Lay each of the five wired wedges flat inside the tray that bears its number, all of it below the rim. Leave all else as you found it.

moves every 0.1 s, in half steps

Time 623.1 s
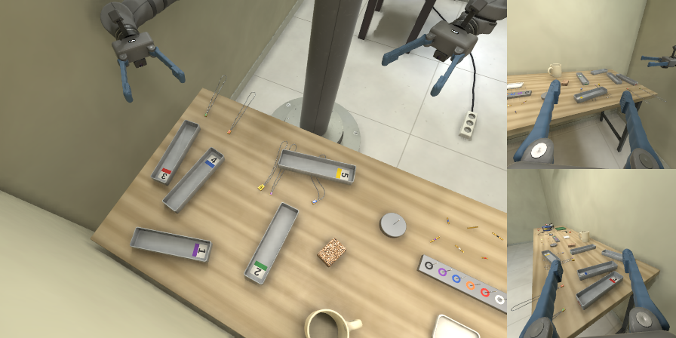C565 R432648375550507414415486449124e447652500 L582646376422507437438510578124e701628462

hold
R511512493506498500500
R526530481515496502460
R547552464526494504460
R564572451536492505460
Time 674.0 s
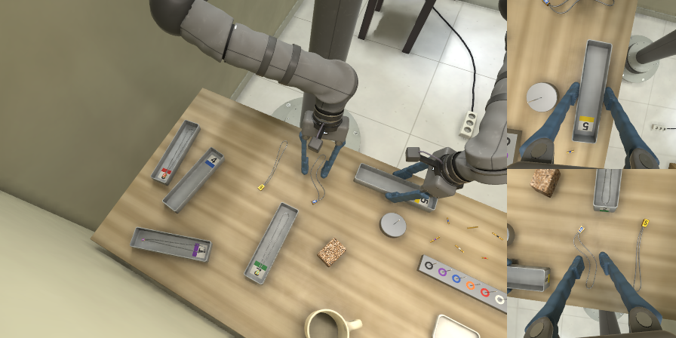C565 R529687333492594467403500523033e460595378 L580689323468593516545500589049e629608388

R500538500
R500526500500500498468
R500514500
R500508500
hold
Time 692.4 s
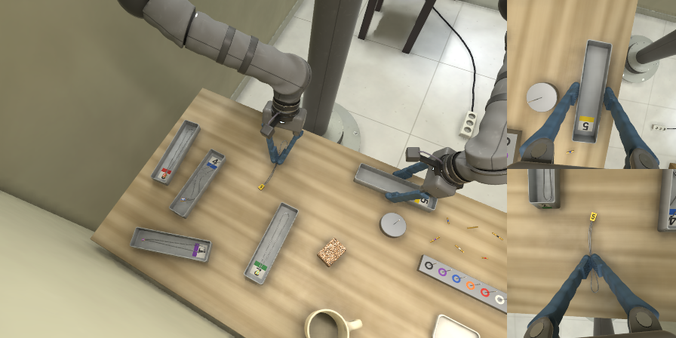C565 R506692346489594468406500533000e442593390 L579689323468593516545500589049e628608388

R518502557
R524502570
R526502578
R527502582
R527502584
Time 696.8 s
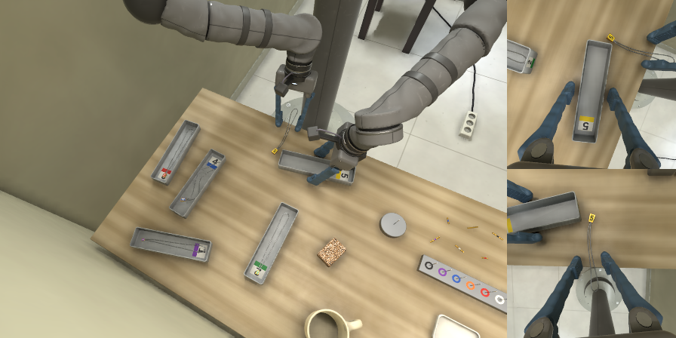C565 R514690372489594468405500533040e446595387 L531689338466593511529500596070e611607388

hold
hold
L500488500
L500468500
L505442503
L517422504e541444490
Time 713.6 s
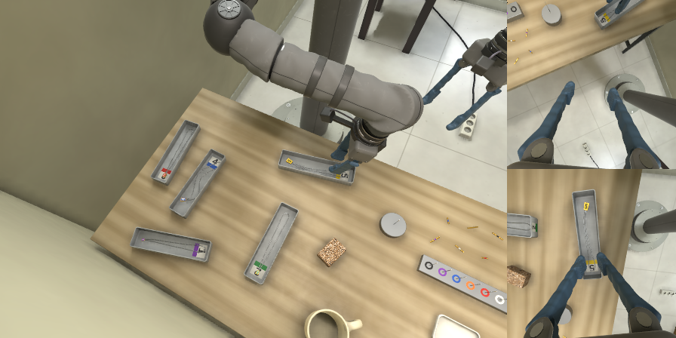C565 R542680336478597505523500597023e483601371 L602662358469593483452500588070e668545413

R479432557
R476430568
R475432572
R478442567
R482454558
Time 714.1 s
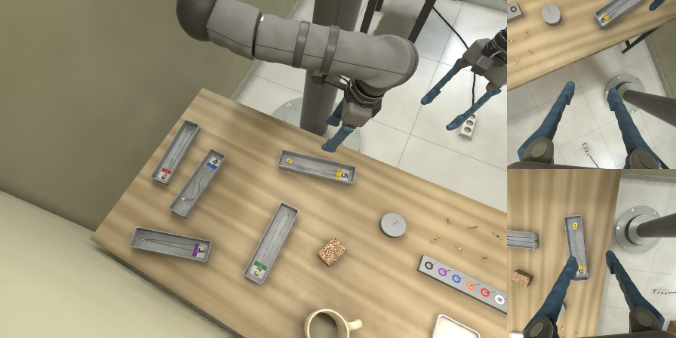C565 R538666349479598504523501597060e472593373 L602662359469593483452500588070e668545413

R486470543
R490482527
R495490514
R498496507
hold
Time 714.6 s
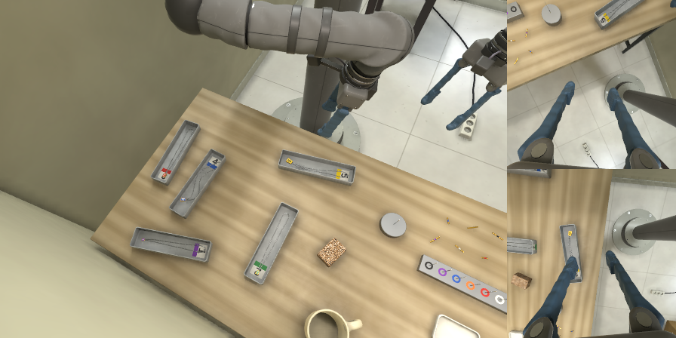C565 R535660356478597505523500597060e469591374 L602662359469593483452500588070e668545413

hold
hold
hold
hold
hold
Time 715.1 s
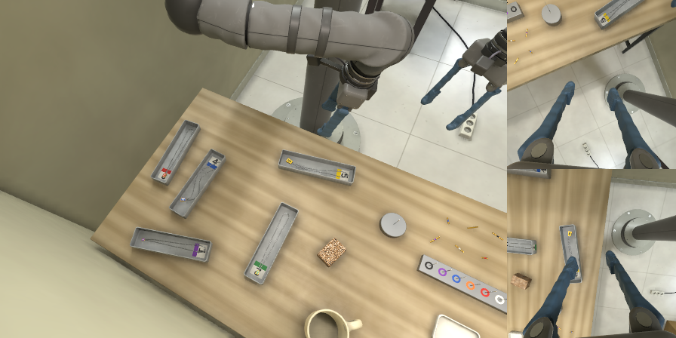C565 R535660356478597505523500597060e469591374 L602662359469593483452500588070e668545413

hold
hold
hold
hold
hold
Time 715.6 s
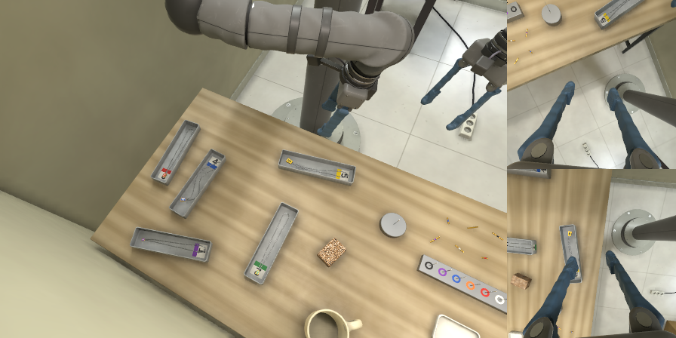C565 R535660356478597505523500597060e469591374 L602662359469593483452500588070e668545413

hold
hold
hold
hold
hold
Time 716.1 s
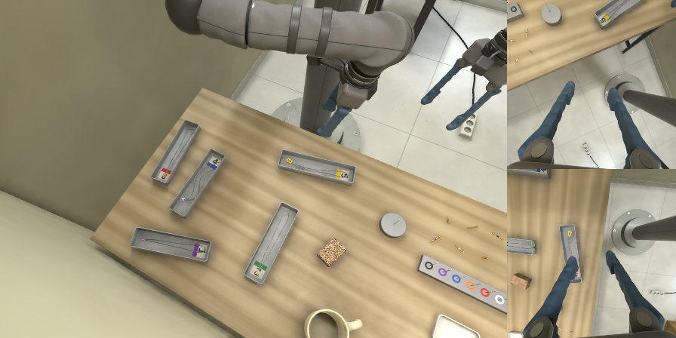C565 R535660356478597505523500597060e469591374 L602662359469593483452500588070e668545413

hold
hold
hold
hold
hold
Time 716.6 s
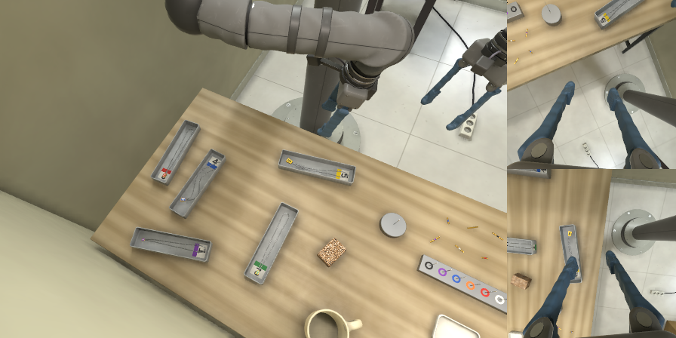C565 R535660356478597505523500597060e469591374 L602662359469593483452500588070e668545413

hold
hold
hold
hold
hold
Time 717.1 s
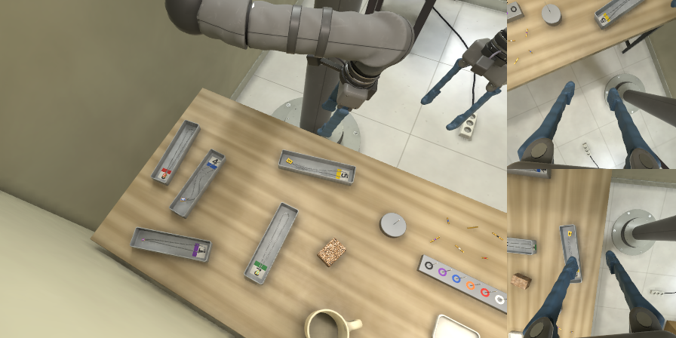C565 R535660356478597505523500597060e469591374 L602662359469593483452500588070e668545413

hold
hold
hold
hold
hold
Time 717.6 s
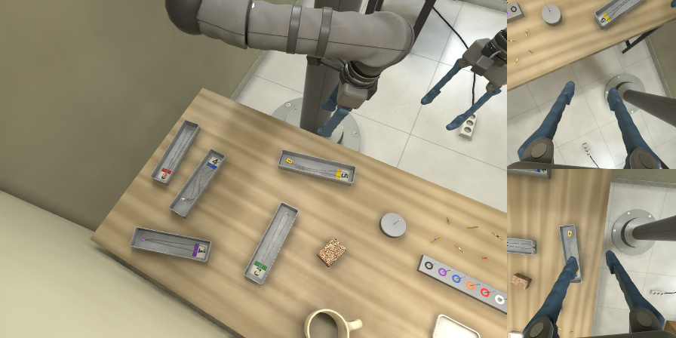C565 R535660356478597505523500597060e469591374 L602662359469593483452500588070e668545413

hold
hold
hold
hold
hold
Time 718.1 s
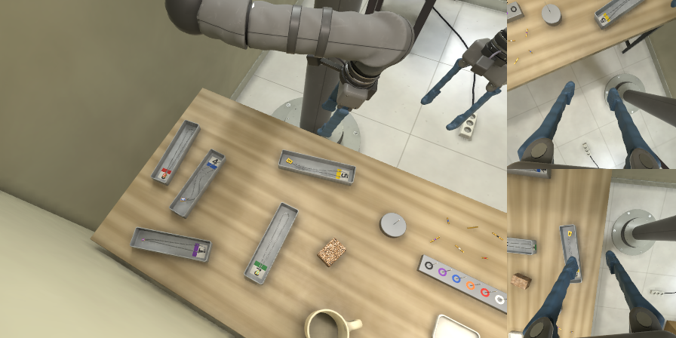C565 R535660356478597505523500597060e469591374 L602662359469593483452500588070e668545413

hold
hold
hold
hold
hold
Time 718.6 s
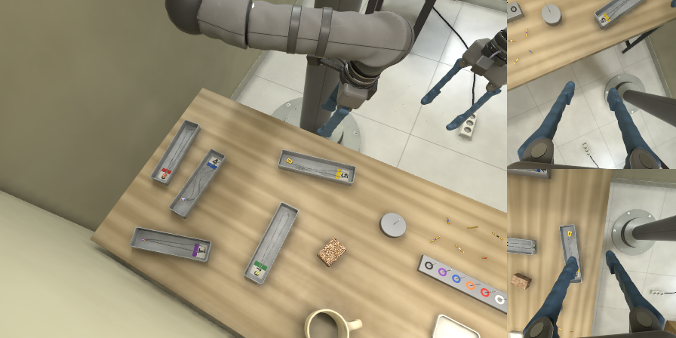C565 R535660356478597505523500597060e469591374 L602662359469593483452500588070e668545413

hold
hold
hold
hold
hold
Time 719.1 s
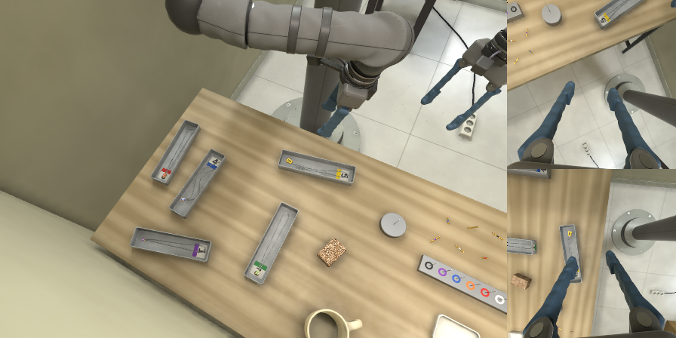C565 R535660356478597505523500597060e469591374 L602662359469593483452500588070e668545413

hold
hold
hold
hold
hold
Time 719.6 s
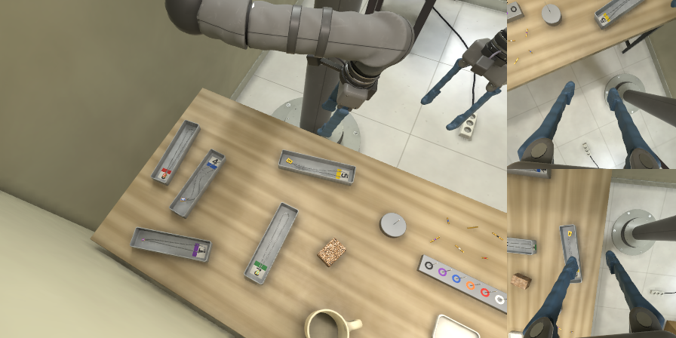C565 R535660356478597505523500597060e469591374 L602662359469593483452500588070e668545413

hold
hold
hold
hold
hold
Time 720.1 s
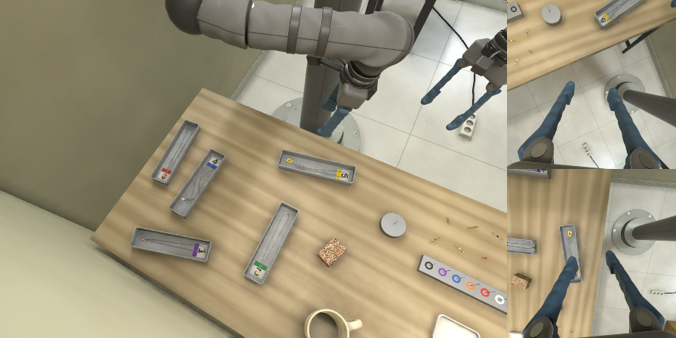C565 R535660356478597505523500597060e469591374 L602662359469593483452500588070e668545413

hold
hold
hold
hold
hold
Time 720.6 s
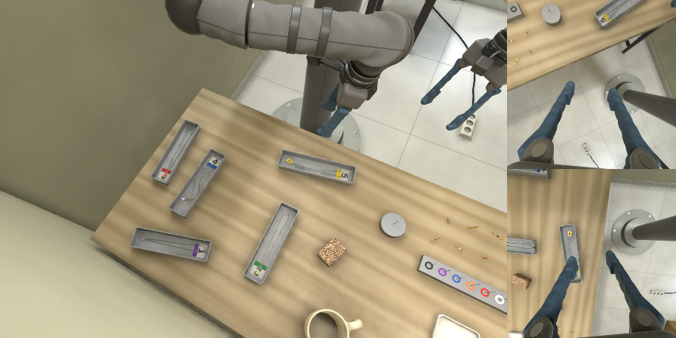C565 R535660356478597505523500597060e469591374 L602662359469593483452500588070e668545413

hold
hold
hold
hold
hold
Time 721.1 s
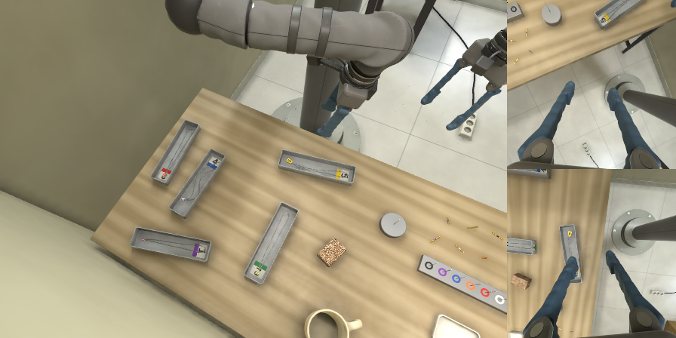C565 R535660356478597505523500597060e469591374 L602662359469593483452500588070e668545413

hold
hold
hold
hold
hold
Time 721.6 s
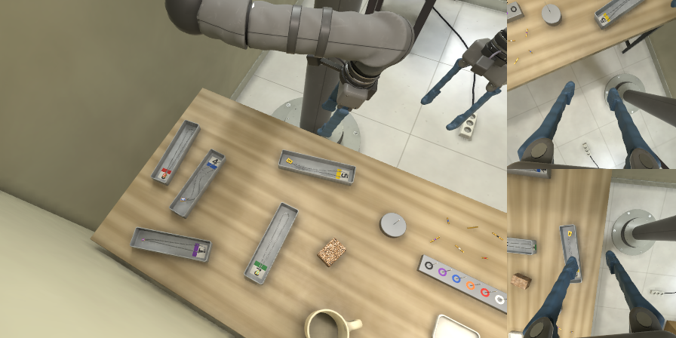C565 R535660356478597505523500597060e469591374 L602662359469593483452500588070e668545413

hold
hold
hold
hold
hold
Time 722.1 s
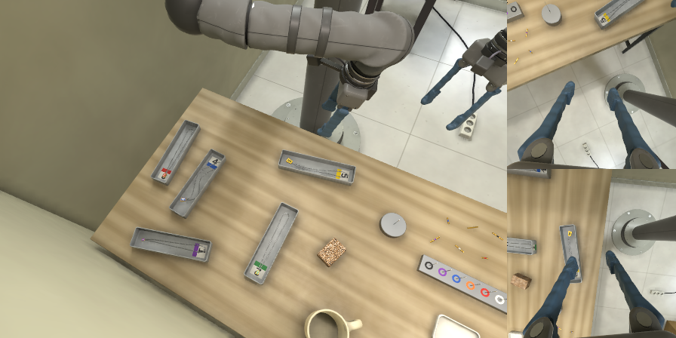C565 R535660356478597505523500597060e469591374 L602662359469593483452500588070e668545413

done
